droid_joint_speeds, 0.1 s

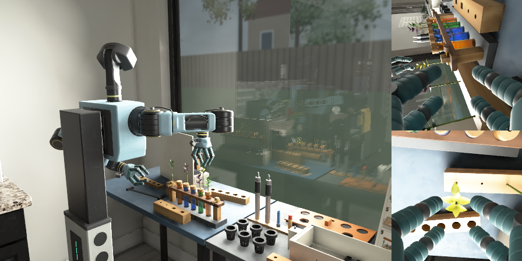R joints 89 39 -96 103 88 -84 -31, 459 -125 233, -1 0 -100, -9 100 0, 27, tips 18 -21 131, 19 21 131, -19 22 131, -19 -22 131. L joints -40 55 -8 114 -43 43 58, 289 151 130, 30 -92 -25, 1 26 -97, 30, tips 19 23 131, 19 -23 131, -19 -23 131, -19 23 131. Torso joints 804. Base. Camera -636 -1184 673, 69 70 -18, 71 -71 -2

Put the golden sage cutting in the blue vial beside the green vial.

[0.00, 0.00, 0.00, 0.00, 0.00, 0.00, 0.00, 0.76, 0.000, 0.000, 0.000, 0.000, 0.000, 0.000, 0.000, 0.000, 0.000, 0.000, 0.000, 0.000, 0.00, 0.00, 0.00, 0.00, 0.00, 0.00, 0.00, 0.73, 0.000, 0.000, 0.000, 0.000, 0.000, 0.000, 0.000, 0.000, 0.000, 0.000, 0.000, 0.000, 0.000, 0.000, 0.000, 0.00]
